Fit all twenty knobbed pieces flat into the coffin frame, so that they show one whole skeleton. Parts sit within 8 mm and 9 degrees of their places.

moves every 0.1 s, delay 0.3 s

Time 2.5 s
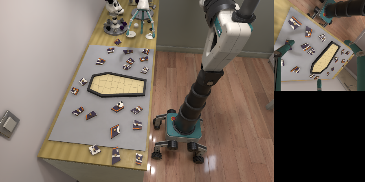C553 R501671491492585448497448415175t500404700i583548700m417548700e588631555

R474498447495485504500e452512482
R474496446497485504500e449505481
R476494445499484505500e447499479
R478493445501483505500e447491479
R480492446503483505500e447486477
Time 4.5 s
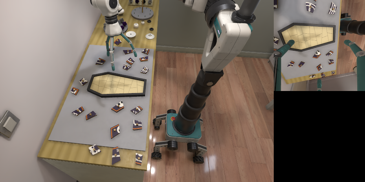C553 R471663428509597479573479435175t500404700i583548700m417548700e517605515

R492492501509497504500e497475487
R493492501508497504500e498480489
R495493501506498503500e499484492
R497494501505498503500e500488495
R498496501e500493497
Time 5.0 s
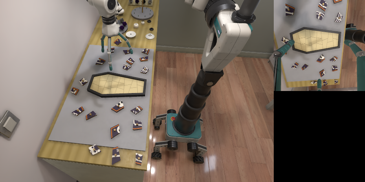C553 R466659429503600494579494438175t500404700i583548700m417548700e513591507

hold
R500499499
hold
hold
hold
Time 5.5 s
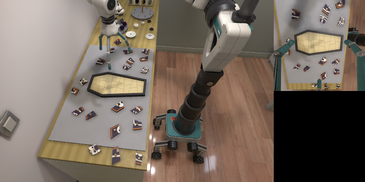C553 R464658430500600500580500440175t500404700i583548700m417548700e513586504

hold
R502498498
hold
hold
R502498498
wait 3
R501501499
R501505499e499511501
R501512499e498521501
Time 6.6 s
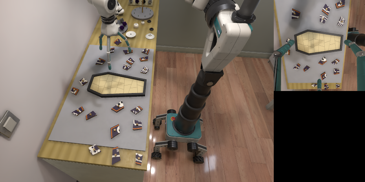C553 R464657430500600500580500440175t500404700i583548700m417548700e513585504

R501520499e498530502
R501526499e498534502
R501532499e497538502
R501527498e498533502
R501526498e498533501
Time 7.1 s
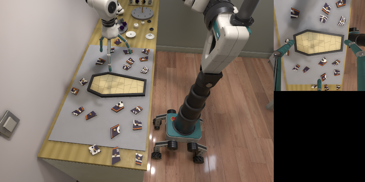C553 R464662430500600500580500440175t500404700i583548700m417548700e513591504

R501526499e498533501
R501528499e497535502
R500526499e497532501
R500526499e497532502
R501526499e496533502
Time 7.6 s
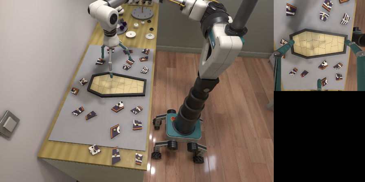C553 R464677430500600500580500440175t500404700i583548700m417548700e511608505

R501527499e496535503
R501527499e495534502
R501528498e494534502
R502527498e494535503
R501527499e494536503
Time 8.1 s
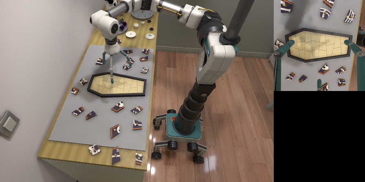C553 R464687430500600500580500440175t500404700i583548700m417548700e510619506

R501524499e494535503
R501520499e494532503
R502513499e494527502
Re496517501
hold
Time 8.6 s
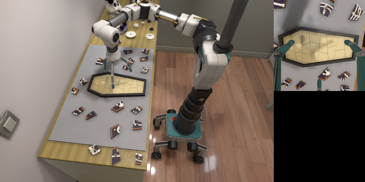C553 R464699430500600500580500440175t500404700i583548700m417548700e508634507

hold
hold
hold
hold
R501499497500499500500t500503500i498499500m502499500
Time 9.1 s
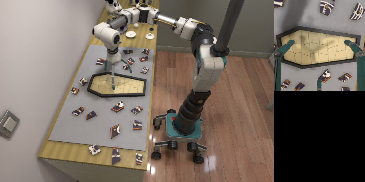C553 R464701430500600500580500440175t500404700i583548700m417548700e506640507

R502499494500497500500t500508500i493496500m507496500
R502499489500494500500t500512500i490494500m510494500
R502500484500491500500t500511500i490494500m510494500
R502501479500488500500t500511500i491495500m509495500
R503502475500486500500t500511500i490495500m510495500
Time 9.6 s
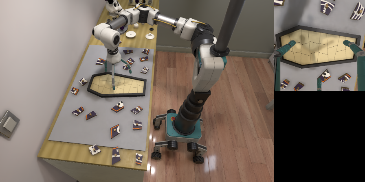C553 R464701429500600500581500441168t500410700i578545700m422545700e506640507

R503503473500485500500t500511500i491495500m509495500
R503504472500484501500t500511500i491495500m509495500
R503505473500484501500t500511500i491494500m509494500
R503507473500484501500t500511500i491494500m509494500
R503509473500484500500t500511500i490494500m510494500
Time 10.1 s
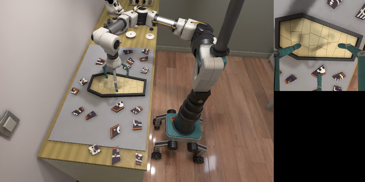C553 R465703418500600500592500460128t500430700i561536700m439536700e502641498

R503511472500484500500t500511500i490495500m510495500
R503513472500484500500t500511500i490495500m510495500
R503514472500484500500t500512500i490494500m510494500
R503514473500484500500t500512500i490494500m510494500
R503513473500484500500t500512500i490494500m510494500
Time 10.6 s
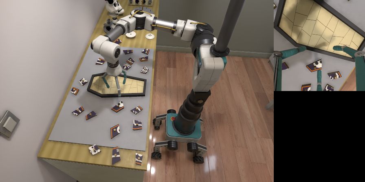C553 R466706408500600500598500481097t500446700i548528700m452528700e500642491

R503512473500484501500t500512500i489494500m511494500
R504511473500484501500t500512500i489494500m511494500
R503510474500485501500t500513500i489494500m511494500
R503509475500485500500t500513500i489494500m511494500
R502507479500488500500t500506500i490494500m510494500
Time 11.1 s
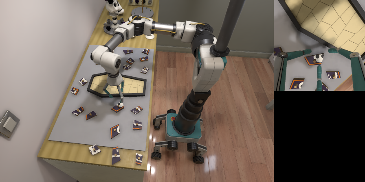C553 R467712397500600500600500505059t500466700i532519700m468519700e497645481

R502505484500491500500t500504500i495497500m505497500
R502503490500494500500t500503499i498499499m502499499
R501502495t500508498i494496498m506496498
R501501497t500501500i499499500m501499500
Rt500498501
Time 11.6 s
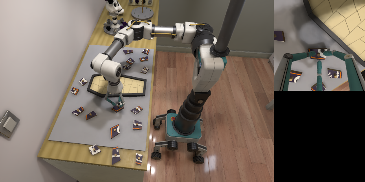C553 R467716388500600500597500523029t500479700i518511700m482511700e496647472

Rt500496501i502501501m498501501
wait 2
R501504499t500503500i498499500m502499500
R501510499t500505500i496498500m504498500
R501513500t500505500
R501511500t500505500i496498500m504498500
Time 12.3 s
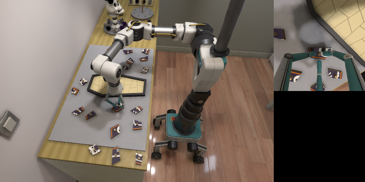C553 R467717387500600500597500525026t500481700i517510699m483510699e496648471

R501506499t500505500i496497500m504497500
R501503499t500503499i496497499m504497499
Rt500515494i482489492m518489492
Rt500518492i477487489m523487489
R501499499t500514495i482490492m517490492
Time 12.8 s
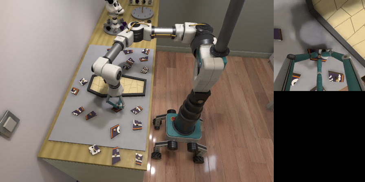C553 R467721387500600500597500525011t500489700i511506700m489506699e496650472

R501497499t500515495i480488491m520489491
R501494499t500516495i478487490m521489491
R501491499t500516494m521489490
R499484501500502501500t500515494m520489491
R497478504500506501500t500514495i480488491m519489492
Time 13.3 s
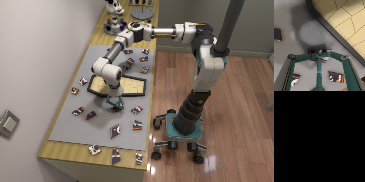C553 R467721387500600500597500525006t500491698i509505699m492504698e496650472

R492474511500515500500t500513495i481488491m518490492
R486476518500524500500
R478482528500536500500t500512496i482489492m518491492
R473490536500545500500m517491493
R470495541500552500500
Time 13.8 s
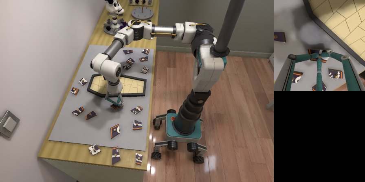C553 R466713390500600500599500515006t500492698i509506699m492504698e496645474

R468498543500555500500t500512496
R467499544500556500500t500511496i483489493
R466499544500557500500m516492493
R466499544500557500500i484490493
R467499544501557500500m515492494
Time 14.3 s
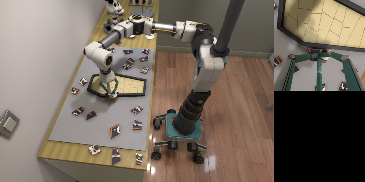C553 R455710404500600500589500455006t500491698i509506699m492505698e497644482

R467499544501557501500t500510496
R467499544501556501500
R469499541500553501500
R472500538500548501500
R478504530500539501500t500511496i483489492m516492493
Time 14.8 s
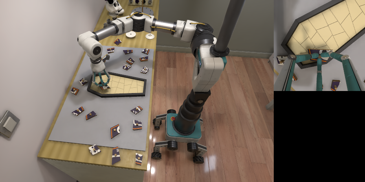C553 R440710423500600500525500403006t500491698i509505699m492505698e499644490

R484509521500529500500
R490511512500518500500t500512496i482489492m517491493
R495510505
R499506501501503501500
hold
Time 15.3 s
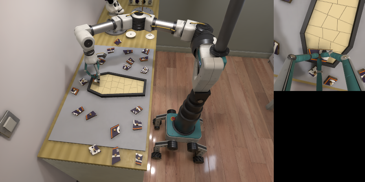C553 R428712440500600500457500410006t500491698i509505699m492505698e500645493

hold
R502499499500500500500
Rt500511496i483490492m516492493
hold
R501500499500498500500
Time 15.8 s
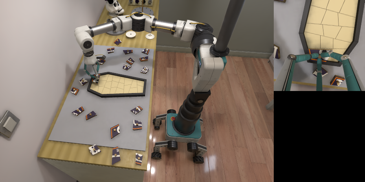C553 R427715441499600500453500412006t500491698i509505699m492504698e500646493

R501502500500496500500
R501505500500496500500
R501506500
R501506500
R500505500
R500504500i482489492m517491492
R500503501
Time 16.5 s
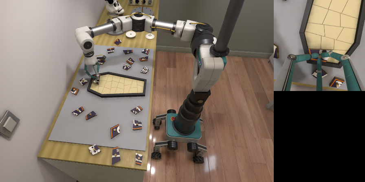C553 R427717441500600500456500410006t500491698i509505699m492504698e500647493

hold
hold
hold
hold
R501499499t500506498i491494496m509496496
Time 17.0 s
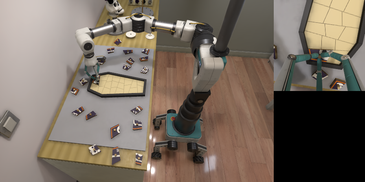C553 R427718441500600500456500410006t500491698i509505699m492504698e500648493

R501498499t500499500i500500501m500500501
Ri501500500m499500500
R501496499t500498500i501501500m499501500
R501494499t500498500i501501499m499501499
R502490500t500497500i502501500m498501500
R503485506500498500500t500494500i505503500m495503500
R505483515500496500500t500494501m494503501
R509485529501493500500m495503501
R513491543501490500500t500498501
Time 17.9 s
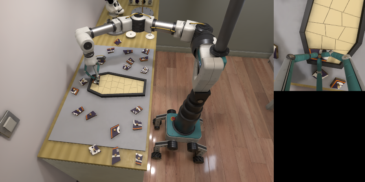C553 R427716442500600500456500410013t500487699i512507699m489506698e500647494

R517495558501486500500t500499500
R520498569501483500500
R522498575501482500500
R523499577502482499500
R522499578502482499500
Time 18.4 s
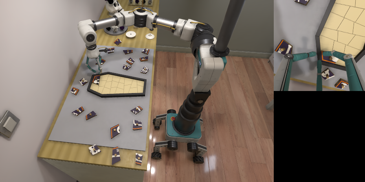C553 R431712458499600501469501405025t500481699i516509699m484509699e507645510

R522499578502481499500
R522499577502481499500
R523498577502481499500
R522498577502481499500
R522498577502481499500e535498529
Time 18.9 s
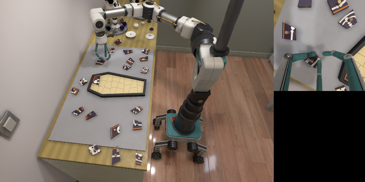C553 R440712492499600502496502400025t500481699i516509699m484509699e523646531

R522499577502482499500
R522499576502482500500
R521500571502483500500
R519502563502484500500
R515507549502488499500
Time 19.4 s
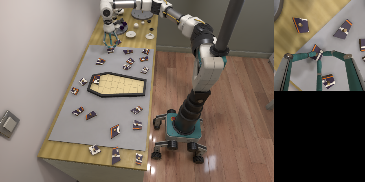C553 R448712523499600504521504402025t500481699i516509699m484509699e535645542

R510513534502491499500
R506514519
R503511508
R502506502
R501502499
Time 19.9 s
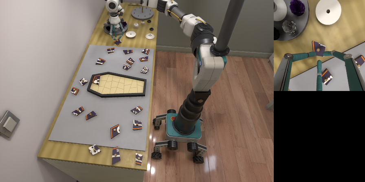C553 R455715549499600506541506409025t500481699i516509699m484509699e546647548

hold
hold
hold
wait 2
R500498498
hold
